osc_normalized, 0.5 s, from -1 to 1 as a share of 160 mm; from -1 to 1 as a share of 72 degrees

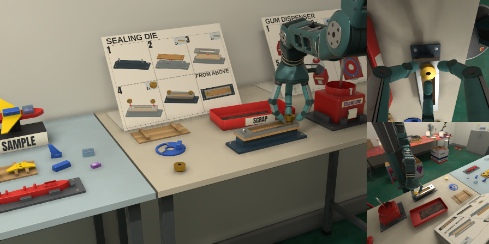R 401 -280 66, -5 8 -100, -52 85 10, 41, tips 0 -28 152, 25 14 152, -25 14 152. Base. Camera -125 799 517, 60 -71 -37, -77 -64 -4

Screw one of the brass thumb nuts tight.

[-0.005, 0.003, 0.001, 0.002, 0.005, -0.009, 0.64, 0.000, 0.047, 0.000, -0.041, -0.022, 0.002, 0.044, -0.019, 0.003, 0.000, 0.000, 0.000]
